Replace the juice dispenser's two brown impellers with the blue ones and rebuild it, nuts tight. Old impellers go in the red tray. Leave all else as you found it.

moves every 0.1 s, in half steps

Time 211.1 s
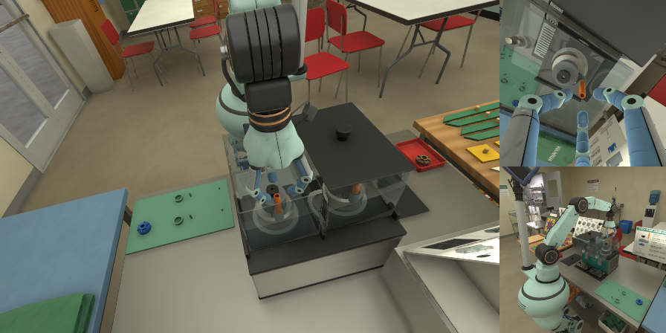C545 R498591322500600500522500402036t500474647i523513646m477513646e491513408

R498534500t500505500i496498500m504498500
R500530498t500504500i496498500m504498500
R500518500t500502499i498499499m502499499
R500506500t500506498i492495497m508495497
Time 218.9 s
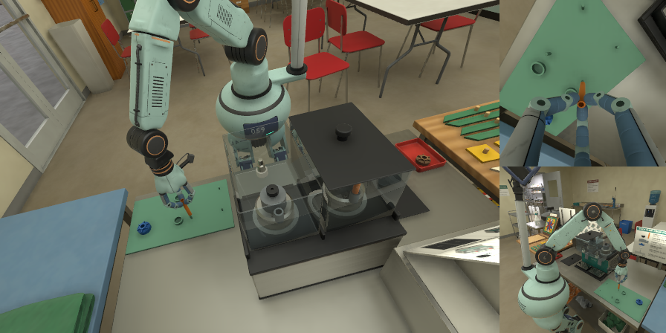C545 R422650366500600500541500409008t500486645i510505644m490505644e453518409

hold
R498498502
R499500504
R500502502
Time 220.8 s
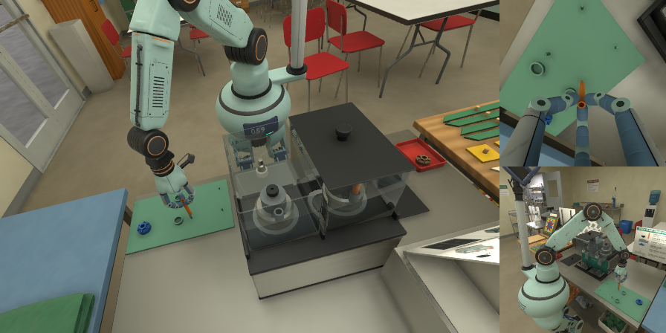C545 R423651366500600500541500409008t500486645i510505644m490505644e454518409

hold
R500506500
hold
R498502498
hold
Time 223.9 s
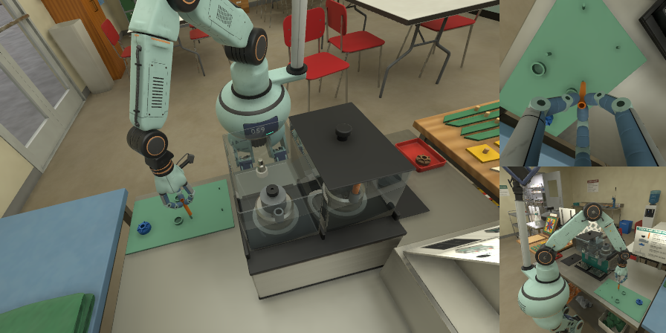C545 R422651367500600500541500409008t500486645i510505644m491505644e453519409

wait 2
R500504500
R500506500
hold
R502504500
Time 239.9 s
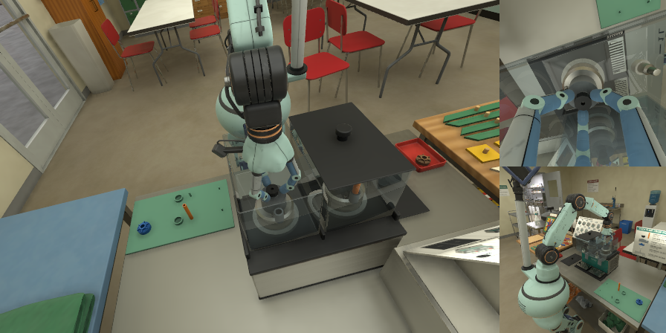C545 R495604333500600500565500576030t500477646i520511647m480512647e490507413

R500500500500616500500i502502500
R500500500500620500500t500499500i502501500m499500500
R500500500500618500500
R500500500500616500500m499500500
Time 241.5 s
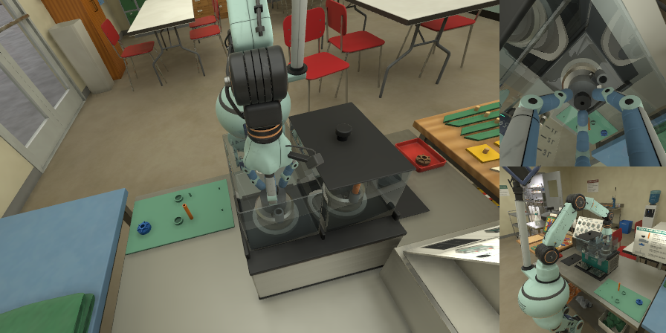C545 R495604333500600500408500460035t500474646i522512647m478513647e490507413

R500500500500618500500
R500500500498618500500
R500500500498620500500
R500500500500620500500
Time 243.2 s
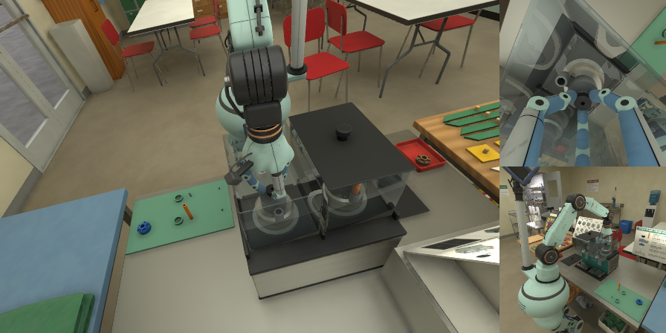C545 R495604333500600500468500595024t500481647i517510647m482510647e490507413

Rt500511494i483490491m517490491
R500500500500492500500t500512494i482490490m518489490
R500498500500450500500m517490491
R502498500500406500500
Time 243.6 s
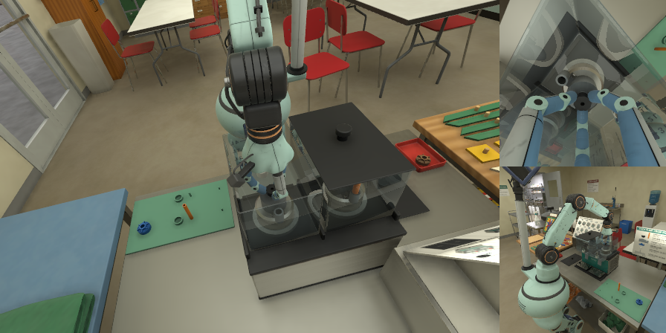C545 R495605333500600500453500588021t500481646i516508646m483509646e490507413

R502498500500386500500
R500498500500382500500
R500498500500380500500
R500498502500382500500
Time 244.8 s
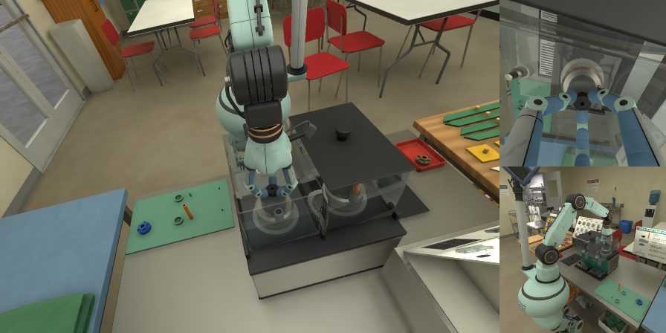C545 R496604333500600500502500400021t500481646i516508646m483509646e490507414

R498498498500382502500i483492491m518492491
R498498498500382500500
R498498498500382500500
R500498498500382502500
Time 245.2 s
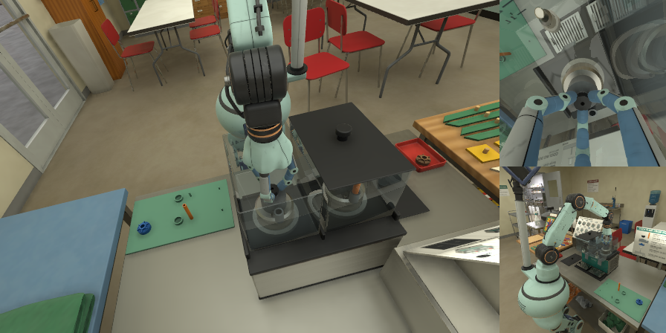C545 R496604333500600500572500431021t500481646i516508647m484509646e490507414

R500498498500382502500
R500498498500382500500
R500498498500382500500
R500498498500382500500
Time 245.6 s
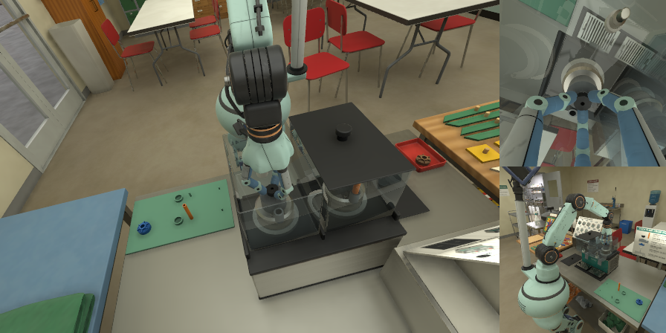C545 R495604333500600500597500524021t500481646i516508647m484509646e490507414

R500498498500382500500
R500498498500382500500
R502498498500382500500
R502498498500390500500
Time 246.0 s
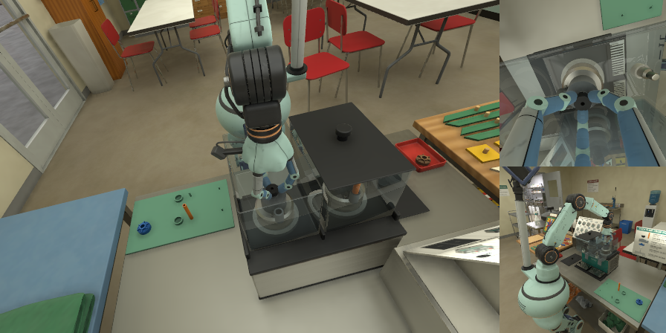C545 R495604333500600500542500591021t500482646i516509647m484509647e490507413

R502498500498432500500
R502498500498476500500
R502498500500496500500
hold
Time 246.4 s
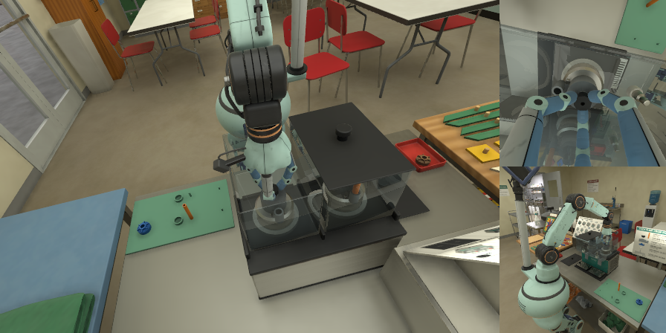C545 R495604333500600500512500599021t500482646i516509647m484510647e490507413

Rt500509496i487494493m513493493
R502498500500504500500t500503499i495498498m505497498
R502498500500516500500t500499500i501500500m499501500
R500500500500552500500t500497500i502501500m497501500
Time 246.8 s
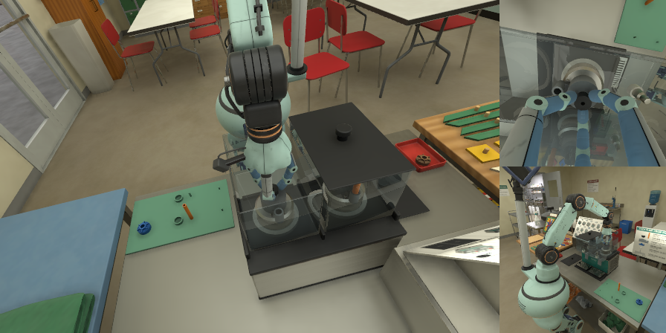C545 R495604333500600500517500599023t500481646i518509647m483510647e490507413

R500500500500590500500t500495500i503503500m496502500
R500500500500610500500
R500500500500616500500t500498500i503502500m497501500
R500500500500618500500t500499500i502501500
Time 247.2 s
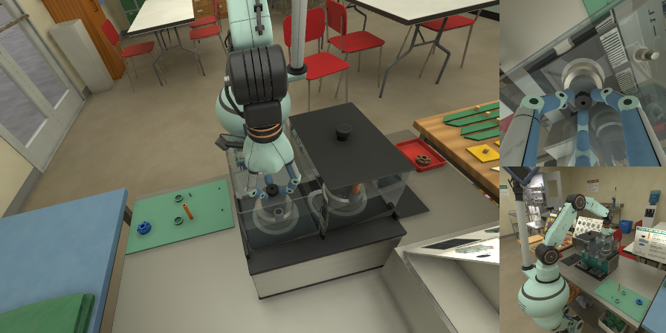C545 R496604333500600500580500560032t500476646i521512647m479512647e490507413

R500500500500620500500
R500500500500618500500
R500500500500616500500t500499501
R500500500500618500500
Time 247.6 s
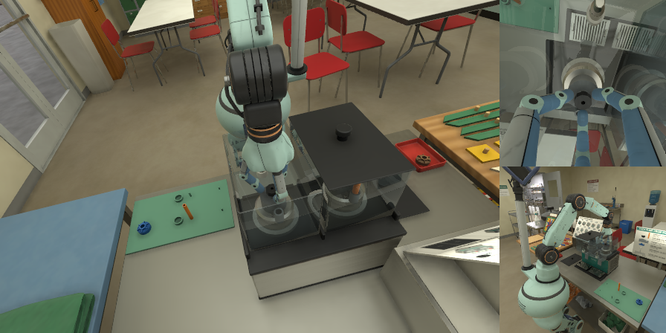C545 R495604333500600500597500474034t500475646i522512647m478512647e490507414

R500500500500618500500
R500500500500616500500
R500500500500618500500
R500500500500618500500
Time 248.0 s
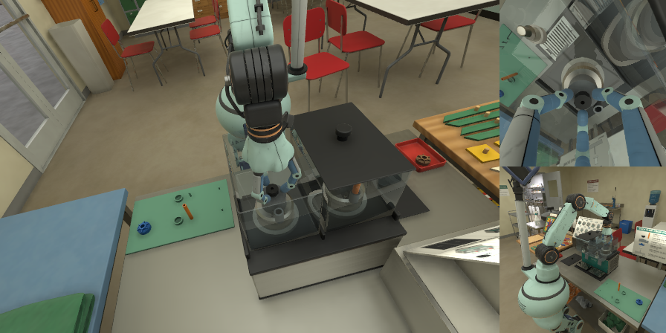C545 R495604333500600500539500408034t500475647i522512647m478512647e490507413

R500500500500616500500
R500500500498616500500
R500500500498618500500
R500500500500618498500
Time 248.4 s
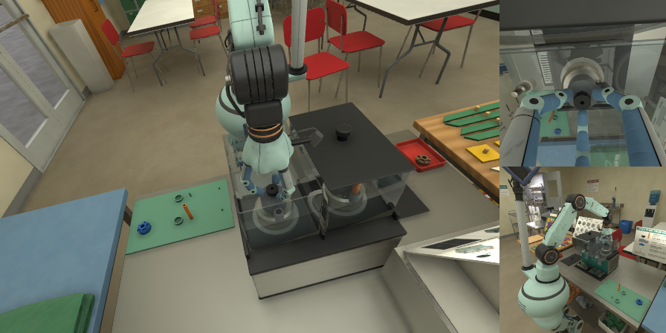C545 R496604333499600500453500412034t500475647i522512647m478512647e490507414

R500500500500618498500
R500500500500618500500
R500500500500618500500
R500500500500618500500
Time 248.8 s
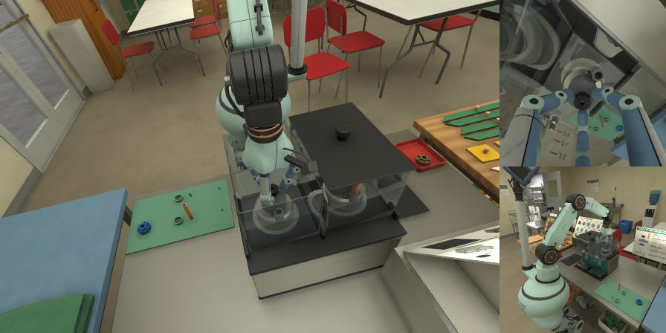C545 R496604333500600500402500481034t500475647i522512647m478512647e490507413

R500500500500620500500
R500500500498618500500
R500500500498618500500
R500500502500618500500
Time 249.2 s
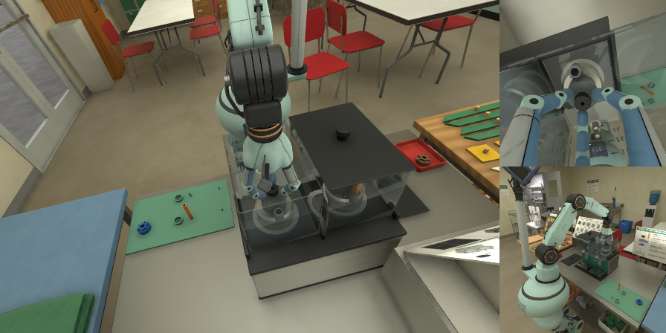C545 R496604333500600500424500565034t500475647i522512647m478513647e490507414

R500500500500610500500
R500500500500566500500
R500500500500522500500
R500500500500504500500
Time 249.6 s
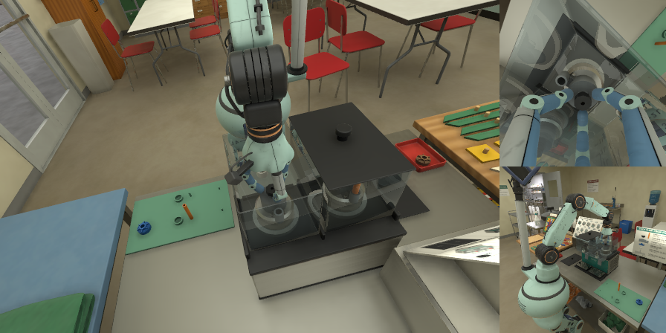C545 R496604333500600500468500595034t500475647i522512647m478513647e490507414

hold
Rt500506500i494497500m505497500
hold
Rt500506500i494497500m505497500
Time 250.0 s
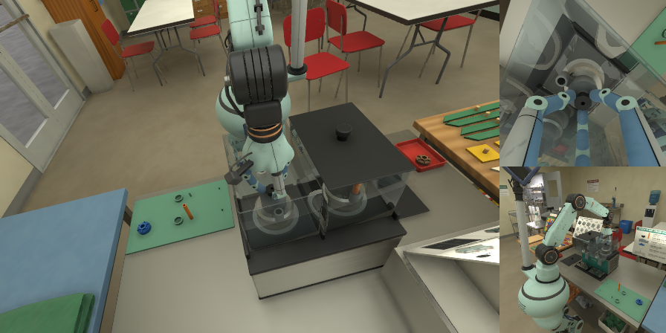C545 R496604333500600500468500595025t500480647i518510647m481511647e490507414

Rt500506499i494497499m501499499
Rt500502499i497498499m503499499
Rt500506497i491495495m509495496
Rt500511495i486492492m515491493
Rt500510496m514492494
R500500500500492500500m513493494
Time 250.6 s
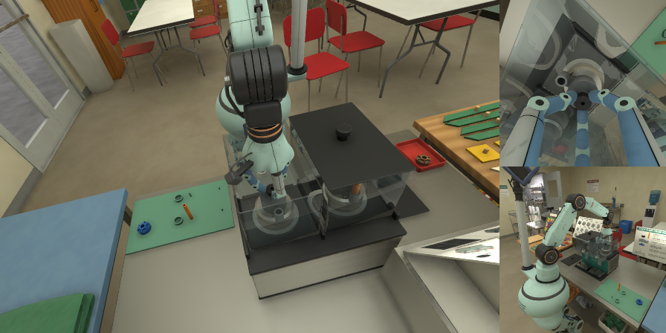C545 R495604333500600500467500594022t500482647i516509647m483510647e490507414

R500498500500450500500
R500498500500406500500m513493493
R500500500500386500500t500511495i487491493m514493493
R500500500500382500500t500512494i485490491m516492491
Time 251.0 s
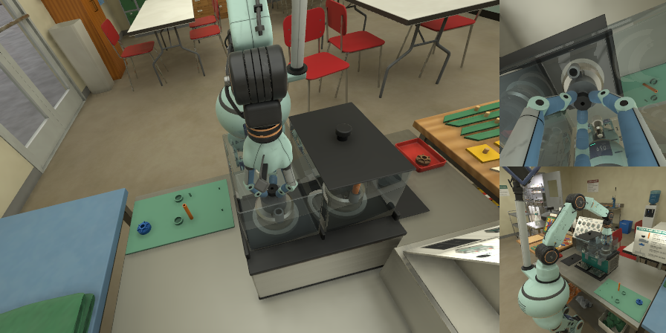C545 R496604333500600500414500552022t500482647i516510647m483509647e490507414

R500498500500382500500t500513493i484489490m518491490
R500498500500382500500t500513494m517491491
R500498500500382500500
R500498500500380500500
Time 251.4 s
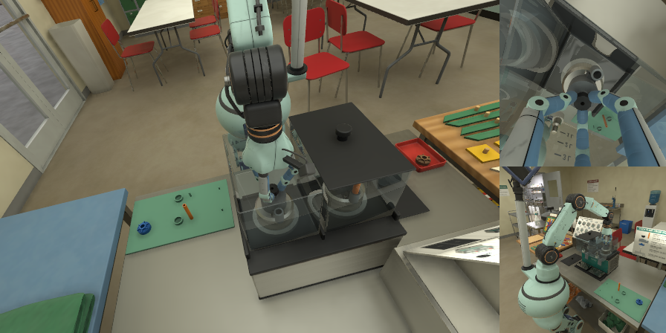C545 R496604333500600500406500465021t500482646i516509647m483509647e490507414

R500498500500380500500
R500498500500382500500
R500498500500382500500
R500498500500380500500
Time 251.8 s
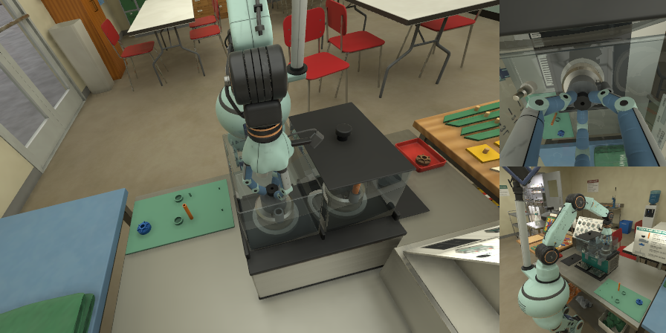C545 R496604333500600500469500405021t500482646i516509647m483509647e490507414

R500498500500382500500
R500498500500382502500
R500498500500384502500
R500498498500382500500
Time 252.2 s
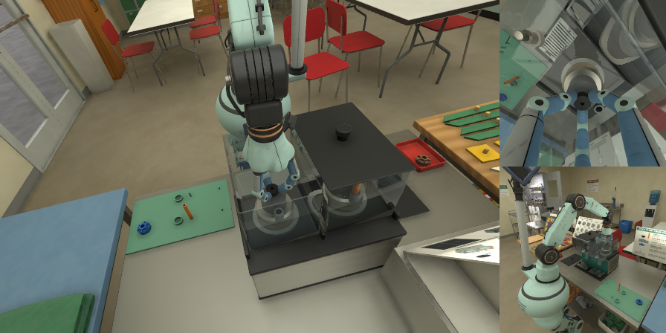C545 R496604333500600500555500416021t500482647i516509647m483509647e490507414

R498498498500380500500
R500498500500380500500
R500498500500382500500
R500498498500382500500
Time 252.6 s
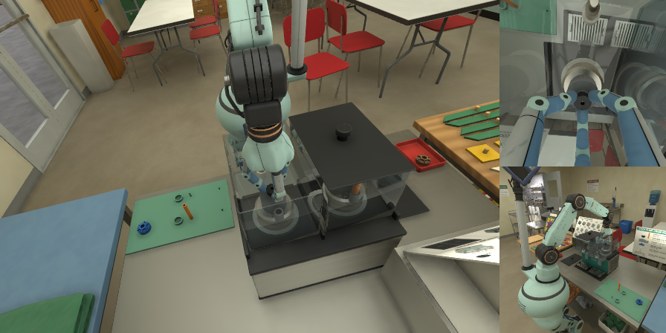C545 R496604333500600500600500491021t500482647i516509647m483509646e490507414

R500498498500382500500
R500498500500382500500
R500498500500382500500
R500498498500382500500
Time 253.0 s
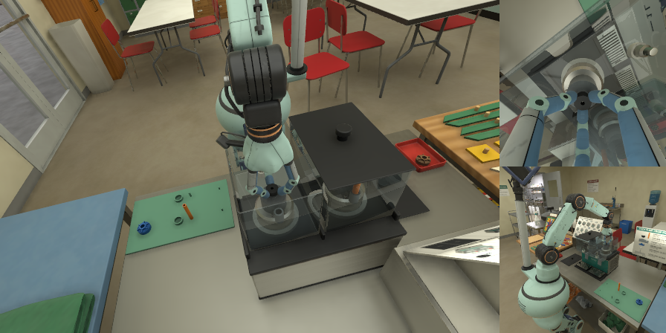C545 R496604333500600500569500572021t500482646i516509647m483510646e490507414

R500498498500382500500
R500498500498390500500
R500498500498430500500
hold
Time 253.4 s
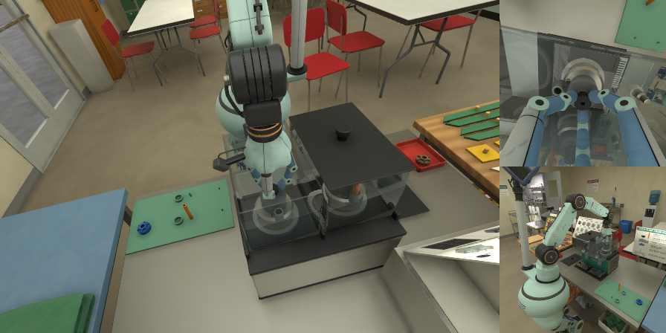C545 R495604333500600500512500599021t500482646i516509647m483510646e490507414

hold
R500498500500500500500
hold
Rt500510496i488491494m513493494
R500498500500504500500t500503498i496497498m504498498
R500498500500514500500t500499500i501501500m499500500
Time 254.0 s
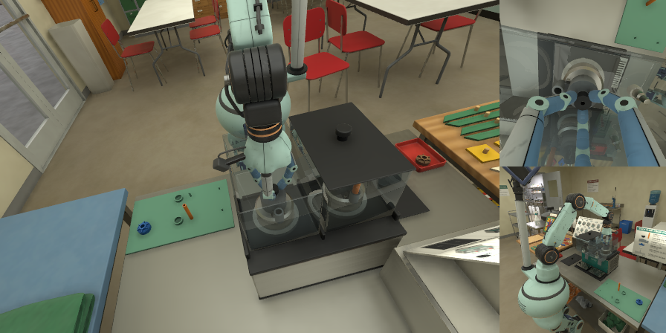C545 R496604333500600500515500599023t500481647i517509647m482510647e490507414

R500498500500552500500t500497500i502502500m497501500
R500500500500590500500t500495500i504503500m496502500
R500500500500608500500t500494500i505503500m495502500
R500500500500614500500t500496500i503502500m498502500
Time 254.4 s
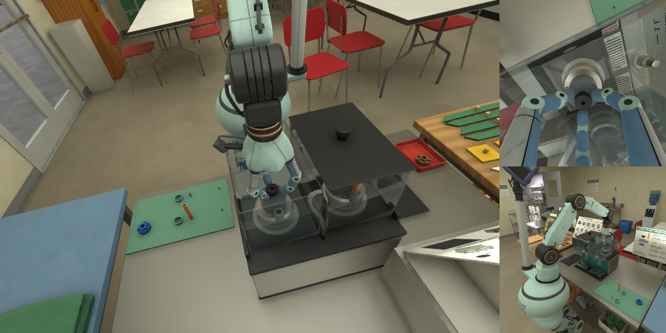C545 R495604333500600500573500568034t500475647i521512647m478512647e490507414

R500500500500616500500
R500500500500620500500
R500500500500618500500
R500500500500620498500
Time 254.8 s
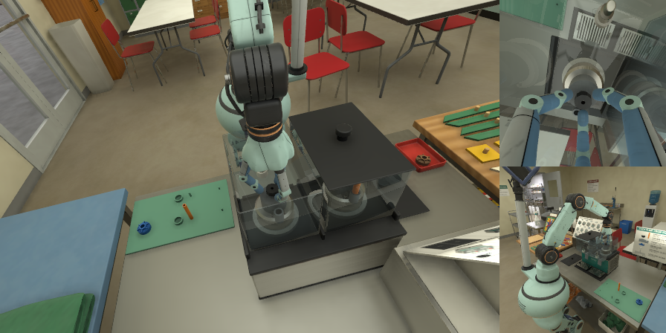C545 R496604333500600500599500485035t500474647i522513647m478513647e490507414

R500502500500618498500
R500500500500618500500
R500500500500618500500
R500500500500620500500
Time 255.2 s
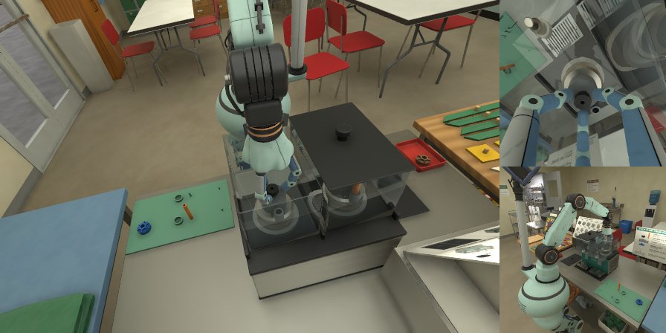C545 R496604333500600500550500413035t500474647i522513647m478513647e490507414

R500500500500620500500
R500500500500618498500
R500500500500618498500
R500500500500618500500
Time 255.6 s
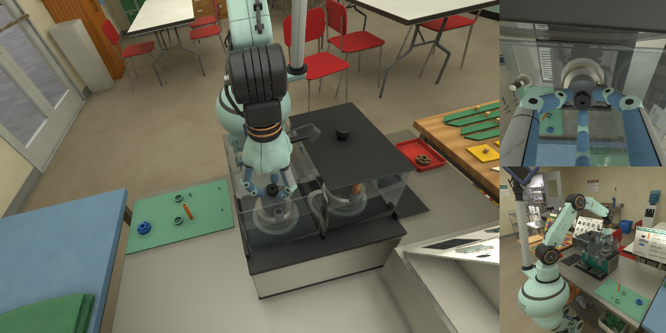C545 R495604333500600500464500407035t500474647i522513647m478513647e490507414

R500500500500618500500
R500500500500620500500
R500500500500618500500
R500500500498618500500
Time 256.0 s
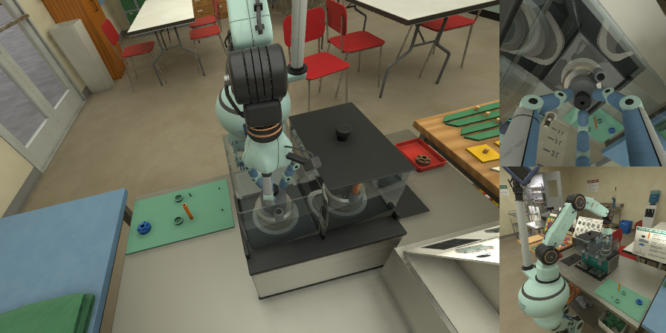C545 R496604333500600500404500471035t500474647i522513647m478513647e490507413

R500500500498618500500
R500500500500616500500
R500500500500618500500
R500500500500620500500
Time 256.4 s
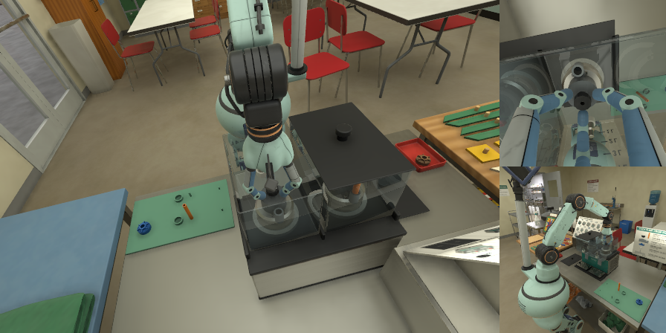C545 R495604333500600500418500557035t500474647i522513647m478513647e490507414

R500500500500618500500
R500500500500610500500
R500500500500568500500
R500500500500522500500
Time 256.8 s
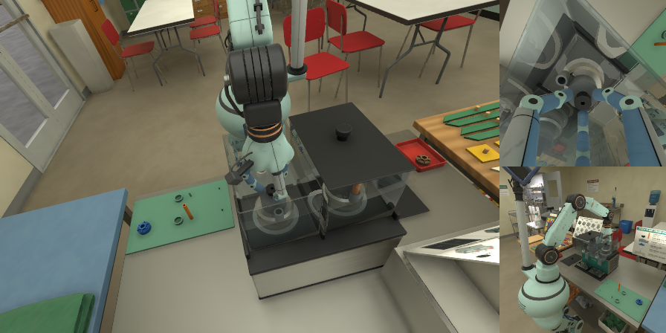C545 R495604333500600500467500595035t500474647i522513647m478513647e490507413

hold
hold
Rt500505500i495497500m505497500
hold
Rt500505500i495497500m505497500
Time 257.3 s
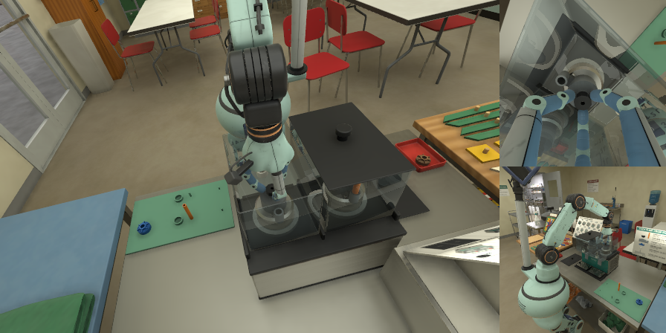C545 R495604333500600500467500595026t500479647i518511647m482511647e490507413

Rt500505500i495497500m505497500
Rt500503500i494496500m501499500
Rt500505498i493496497m507496497
Rt500509495i487493492m513492492
Ri488493492
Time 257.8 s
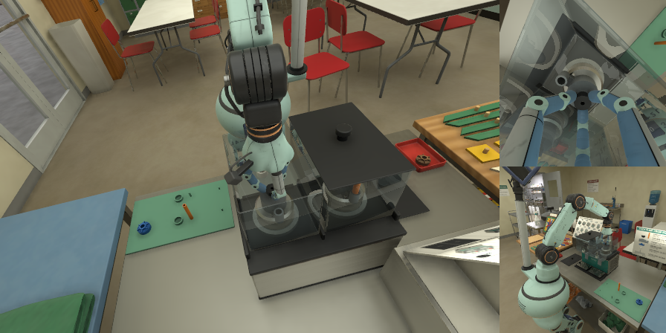C545 R495604333500600500467500595022t500481646i516509647m483510647e490507413

R500500500500474500500t500509496
R500498500500426500500m512493494
R500498500500394500500t500509496m513493494
R500498500500384500500t500510496i487492493m514493493
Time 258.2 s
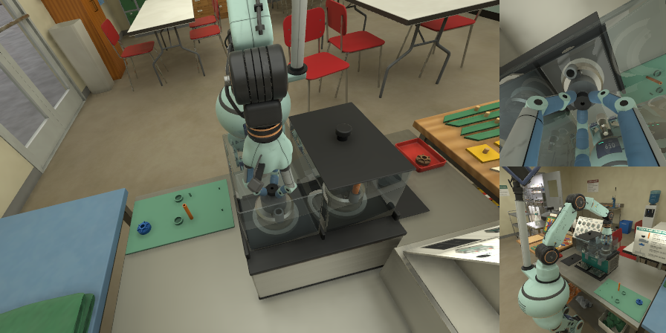C545 R495604333500600500421500561022t500481646i515510647m483509647e490507413

R500498500500382500500t500511495i486491492m516492492
R500498500500380500500t500513494i484490491m518492491
R500498500500382500500
R500498500500380500500
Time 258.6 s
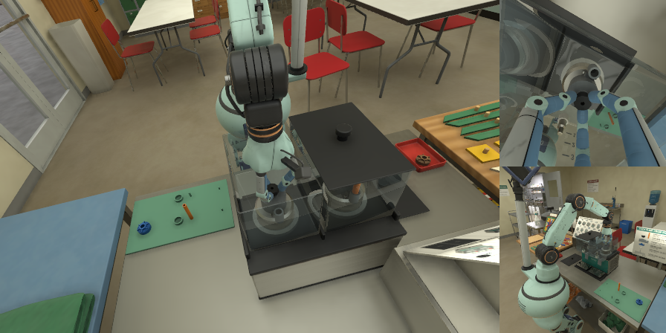C545 R496604333500600500401500487021t500481646i515509647m483509646e490507414

R500498500500380500500
R500498500500380500500
R498498500500382500500
R498498500500382500500
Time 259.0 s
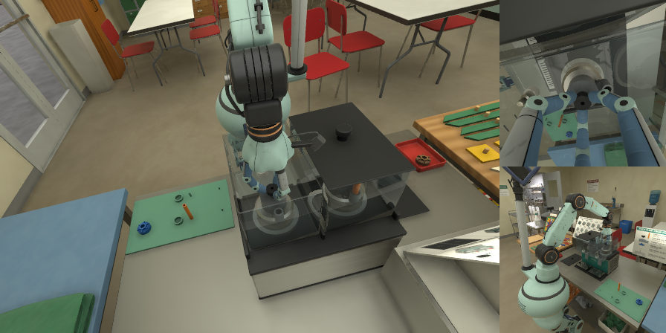C545 R496604333500600500458500409021t500481646i516509647m484509646e490507414

R500498500500380500500
R500498498500382500500
R500498498500380502500
R500498500500382502500
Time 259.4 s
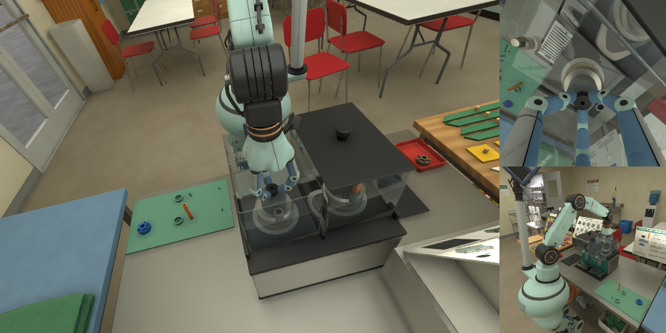C545 R496604333500600500545500411021t500481646i516509647m484509646e490507414

R500498500500384500500
R500498498500382500500
R500498498500382500500
R500498500500382502500
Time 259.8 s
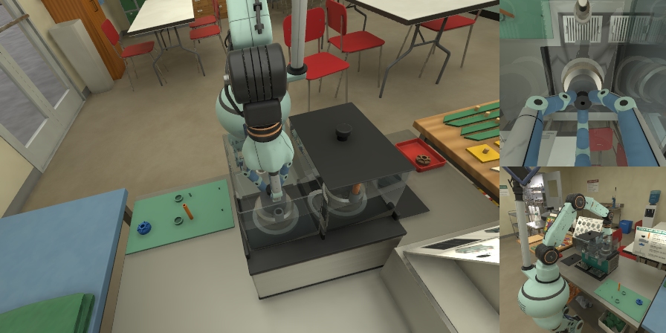C545 R496604333500600500598500479021t500481646i516509647m484509646e490507414

R500498500500382502500
R500498500500380500500
R500498500500382500500
R500498500500382500500
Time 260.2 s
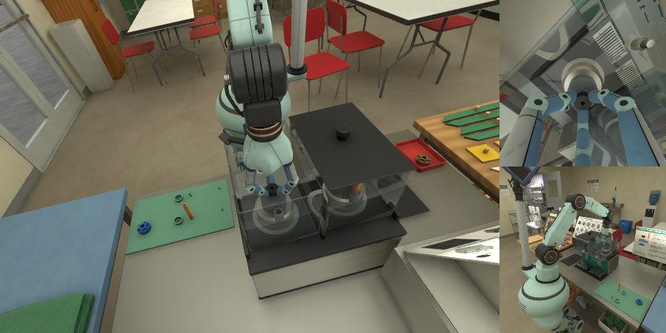C545 R496604333500600500577500564021t500481646i516509647m484509646e490507414

R500498500500382500500
R500498500500382500500
R500498500500408500500
R500498500500456500500
